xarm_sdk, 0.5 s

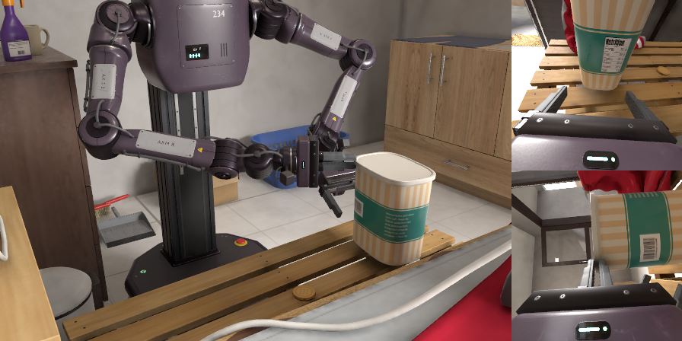R 560 141 773, 55 84 0, 0 0 -100, 8. L 511 216 623, 88 -10 -47, -12 -99 0, 110. Camera 1360 -563 1143, -81 47 -35, 50 86 -2
right.set_servo_cartesian([559.8, 140.8, 773.5, -90.1, -0.1, -33.2])
right.set_gripper_position(65)
left.set_servo_cartesian([510.6, 216.1, 622.9, -179.6, -62.0, -7.0])
left.set_gripper_position(850)

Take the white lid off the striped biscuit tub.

right.set_servo_cartesian([560.0, 149.6, 745.9, -90.0, -0.3, -32.7])
right.set_gripper_position(0)
left.set_servo_cartesian([510.4, 215.6, 623.2, -179.4, -62.0, -7.3])
